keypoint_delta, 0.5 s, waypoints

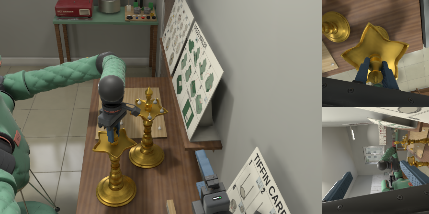R 123 553 499, -20 -7 98, 14 99 10, 110. L -130 779 861, 0 100 0, -43 0 -90, 26. Camera 1087, 3 59 80, 100 -5 0

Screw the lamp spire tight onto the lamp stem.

R500500500 L501502500483499492516499507
